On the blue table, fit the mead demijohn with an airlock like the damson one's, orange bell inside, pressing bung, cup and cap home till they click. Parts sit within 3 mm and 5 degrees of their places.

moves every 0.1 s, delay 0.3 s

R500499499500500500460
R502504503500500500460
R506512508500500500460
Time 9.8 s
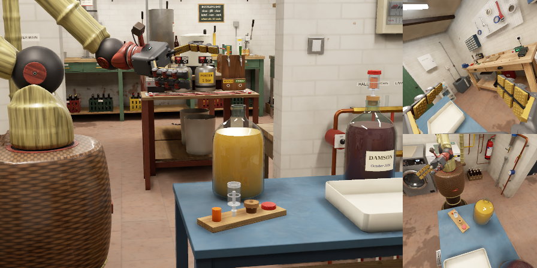C512 R502524551586506450452542423132e364453571

R512521515500499502500
R518529521501497506500
R519531522501495510460
R516529520502493514460
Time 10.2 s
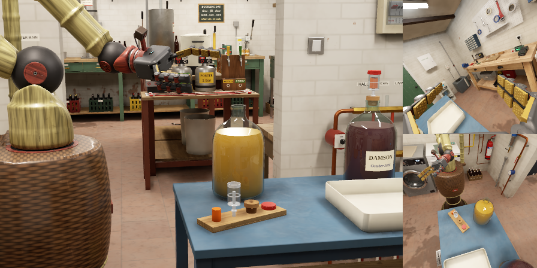C512 R503528554586506450452542423131e368453571

R512525517502492516460
R510521516502492517460
R509520514502492518462
R509519513503492518500
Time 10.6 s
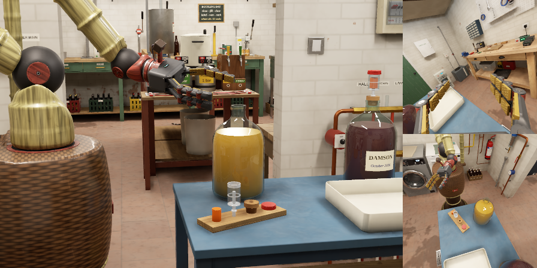C512 R511541563587522456451536420100e381452573

R509518513503493517500
R509517512502493516500
R508517512502492517500
R507516511502492517500
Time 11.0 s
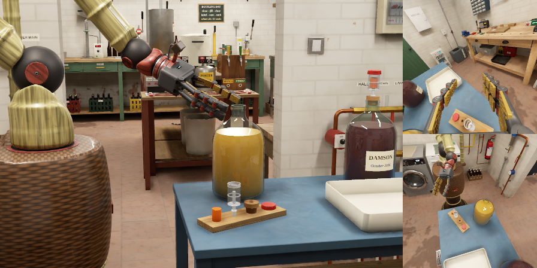C512 R516550569583545467452525416063e387446575

R507516511502492517500
R507517511503492517500
R507515510503493515500
R506513508502494513500
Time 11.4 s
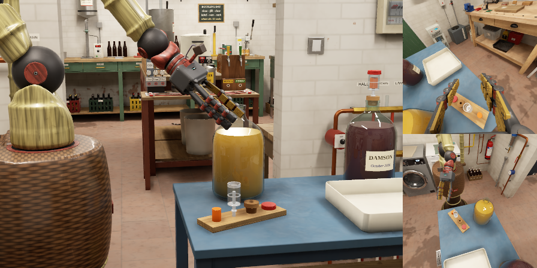C512 R519558575572566477457516411058e398438578

R504511507501495512500
R504510507501495511500e534491504
R504509506501496509500
R503507505501496508500
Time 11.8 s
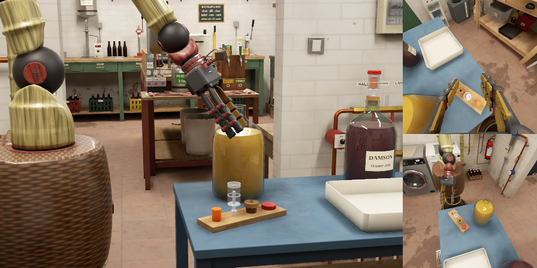C512 R523565580557581485463509408058e416429580

R503508505501496509500
R505509505501496509500
R506510506501496509500
R504510506501496509500
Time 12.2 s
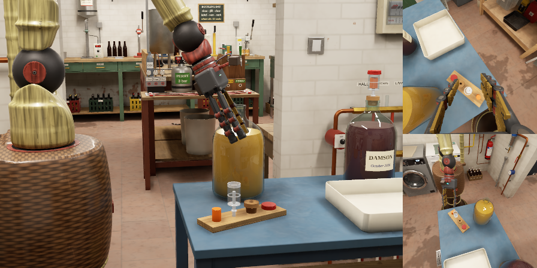C512 R524569582546588490468506406058e430425582

R504512508502495511500
R506516511502493514500
R509521515502492516500
R510524516503492516500
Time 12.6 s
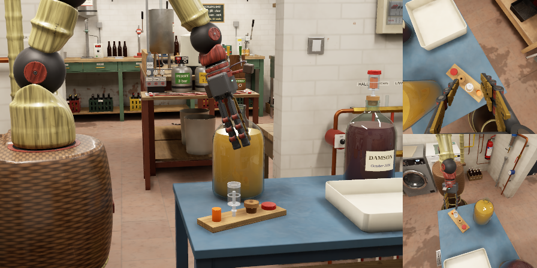C512 R527575585533594493473502404058e441426583

R509525515503493515500
R508525513502494512500
R506523510501496508500
R503519506
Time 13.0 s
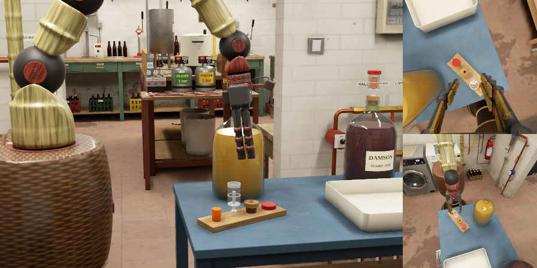C512 R531585592510599498483500401058e456434585

R500511503
R499503500
R499499499
hold
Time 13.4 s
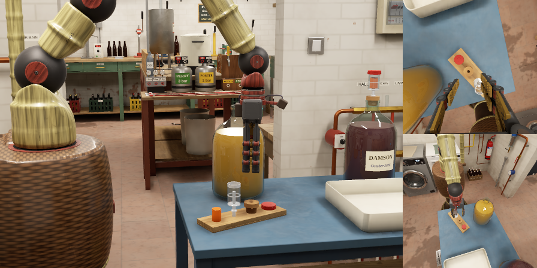C512 R534594596499600500488500401058e469443587

R499499500
hold
hold
R498497500
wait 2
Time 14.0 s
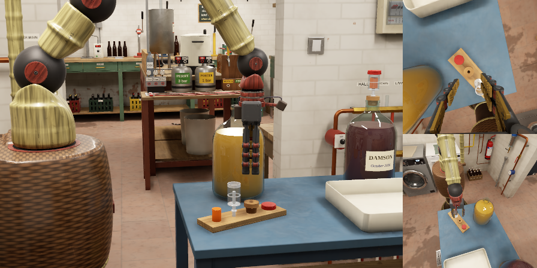C512 R534595596500600500488500401058e469444588

hold
R500509500
R501520501
R502532501
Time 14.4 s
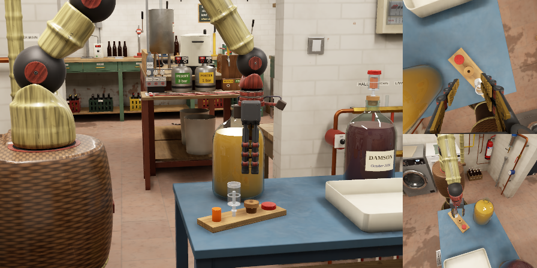C512 R533595596500600500488500401058e469444588

R503537501
R500537500
R498530500
R498521500
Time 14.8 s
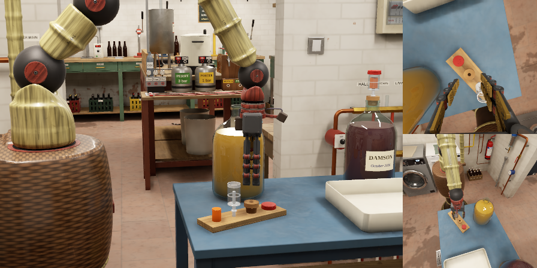C512 R535605596500600500488500401058e475449588

R498513500
R499506499
hold
hold
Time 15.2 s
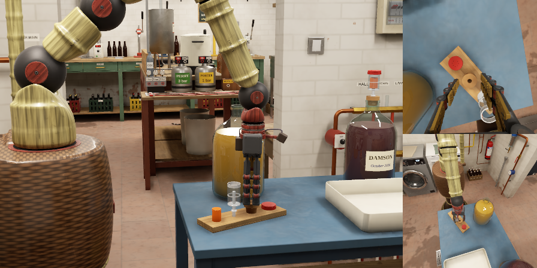C512 R535618597500600500488500401058e482458590

hold
R499499500500500500475
R499500500
hold
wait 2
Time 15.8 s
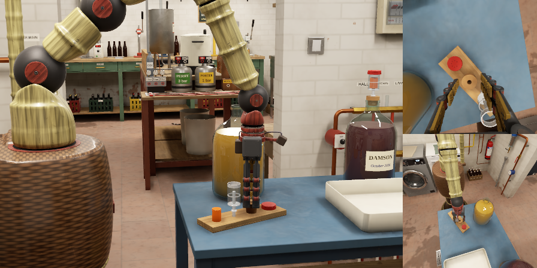C512 R535619596500600500488500401058e484459590

hold
hold
hold
hold
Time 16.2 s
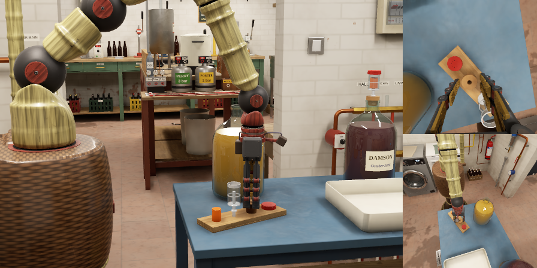C512 R535619596500600500488500401050e484459590

R499492500
R499484500
R499473502500500500504
R498465504
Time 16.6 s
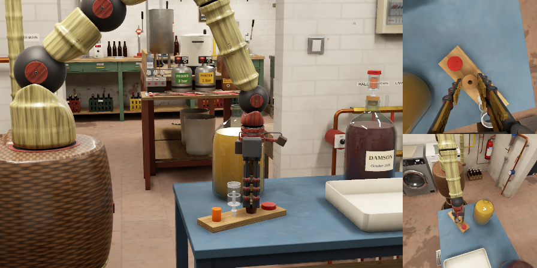C512 R535619596500600500488500401040e484459590

R497456509
R495450515
R494449519
R493450521
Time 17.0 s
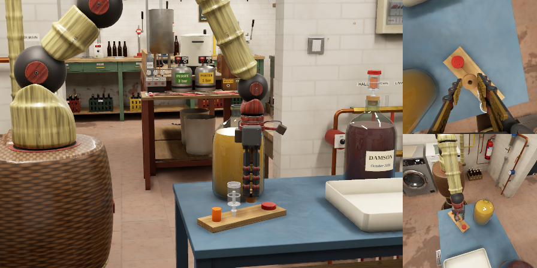C512 R534609597500600500488500401039e478453590

R493451523
R493451524
R492452525
R492452526
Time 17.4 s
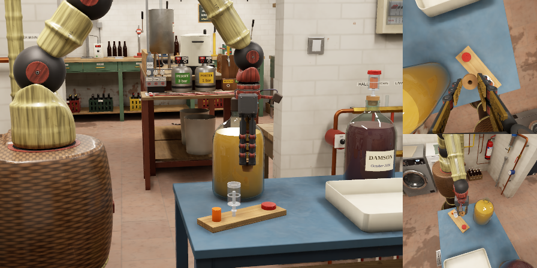C512 R532588605501600500488500401039e464440592

R492453528
R491455530
R490458533
R489460535
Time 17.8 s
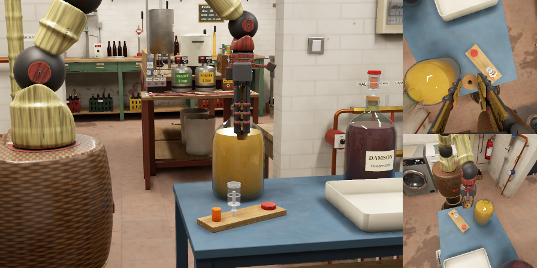C512 R528568616501600500488500401039e451432594

R487465538
R487471540
R488482538
R489493534
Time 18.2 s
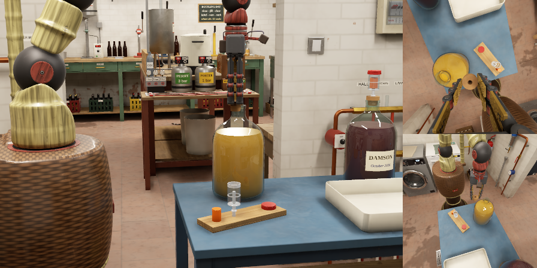C512 R524550630500600499488499401039e441427596

R492504523
R495509512
R498506503
hold
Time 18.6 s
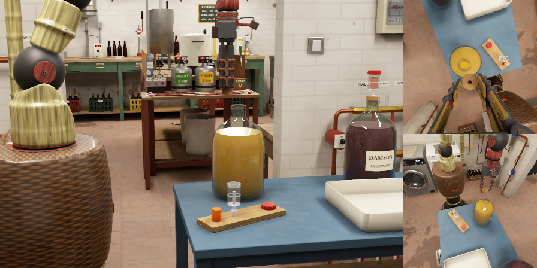C512 R519542647500600499488499401039e437427601

R499498499
hold
R501499499
R509500498499500500500
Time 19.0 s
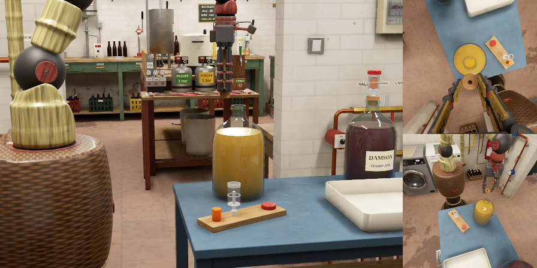C512 R518545650500600500488500401039e438428603

R517502497498500500500
R521505496497500500500
R521506496497500500500
R514506497497500500500
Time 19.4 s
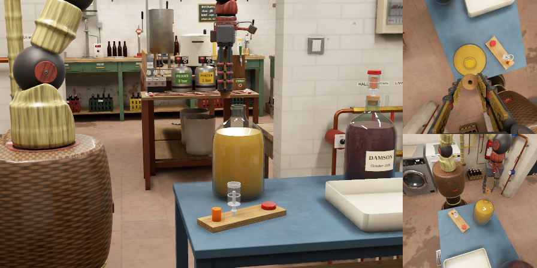C512 R519545650500600499488499401039e440428603

R506506498497500500500
R500506499
R499505499
R499505497
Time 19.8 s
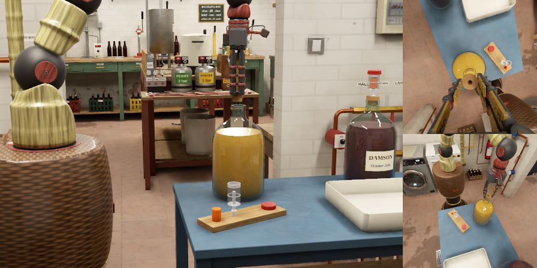C512 R528548650499600495488495401039e447433607

R499505496
R499504497
R499503499
R499504501
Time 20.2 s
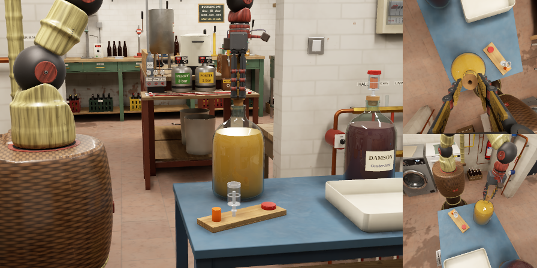C512 R528551650499600493488493401039e449434608

R499505501501500500500
R499507499504500500500
R499507497506500499500
R499504497505500499500
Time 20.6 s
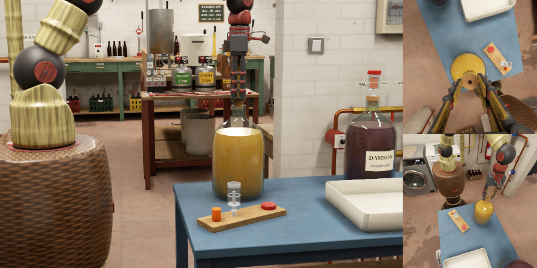C512 R528553650499600493488493401039e449434608

hold
hold
R499501499500500500510
R499499499501500500509
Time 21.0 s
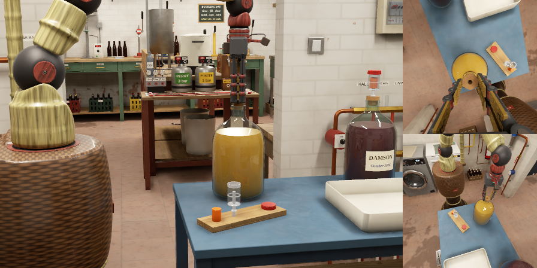C512 R528554649500600499488499401039e449434606

hold
hold
hold
R499498499
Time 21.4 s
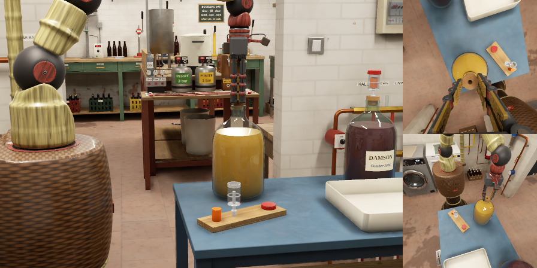C512 R528554649500600499488499401039e449434606

hold
hold
hold
hold
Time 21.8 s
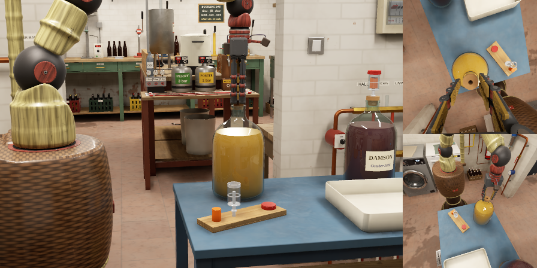C512 R528554649500600500488500401048e449433606

hold
hold
R500498498
hold
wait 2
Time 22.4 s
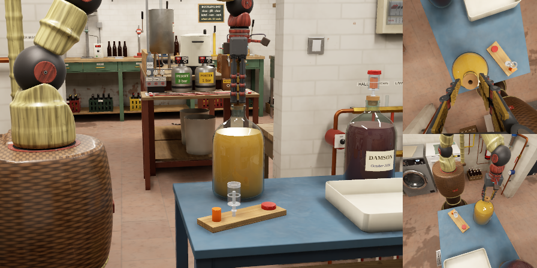C512 R528554649500600500488500401048e448433606

R499494498500500500475
R499490498
R499489498
R498491498
R499493498
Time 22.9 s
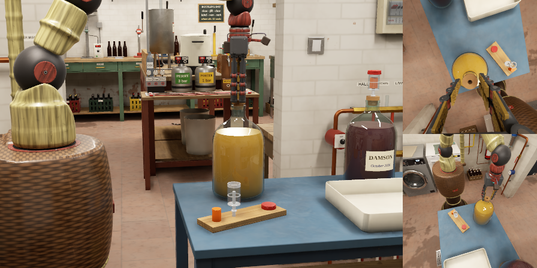C512 R529553649500600500488500401048e448433606

R499495498
R499498498
R499501499
R499505499
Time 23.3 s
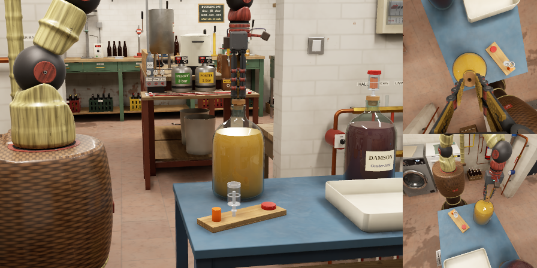C512 R528550649500600500488500401024e447432605

R499507499
R499507498
R499506498
R499509498
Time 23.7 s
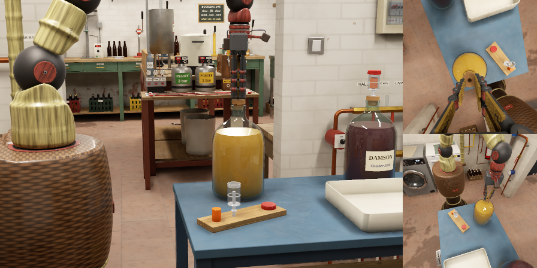C512 R528552649500600500488500401023e447432605

R499512498
R499515499
R499517499
R499517498
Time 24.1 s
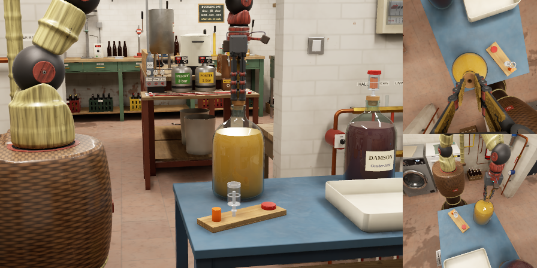C512 R528553649500600500488500401023e448433606

R499520498
hold
hold
R499515498500500501540
